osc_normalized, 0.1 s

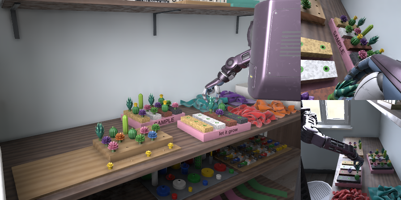R 231 -551 903, 0 1 -100, 100 -4 0, 26, tips 12 19 104, 20 57 105, 6 58 105, -8 35 47, -18 35 42. Base. Camera 198 674 1227, 26 -93 -26, -96 -27 -2

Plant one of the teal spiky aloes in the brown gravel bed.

[0.002, -0.005, -0.015, 0.000, 0.000, 0.000, 0.72, 0.000, 0.000, 0.000, 0.000, 0.000, 0.000, 0.000, 0.000, 0.000, 0.000, 0.000, 0.000, 0.000, 0.000, 0.000, 0.000, 0.000, 0.000]
